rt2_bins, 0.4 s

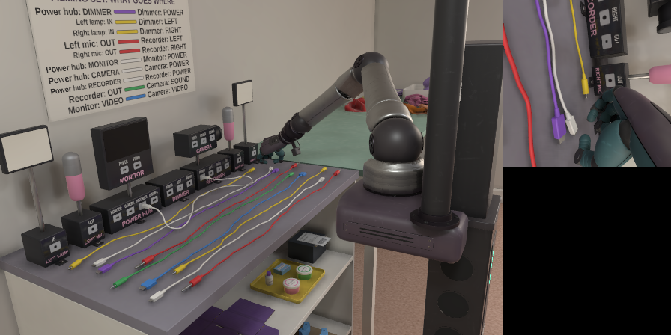R 642 -411 23, 31 -48 -82, 85 53 0, 10, tips 17 29 107, 18 65 108, 6 43 74, -10 40 66, -21 39 59. Base. Camera -195 988 519, 53 -80 -30, -84 -54 -5

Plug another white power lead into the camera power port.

0 129 128 110 128 128 126 241 128 132 128 128 124 128 128 128 128 128 128 128 128 128 128 128 128 128
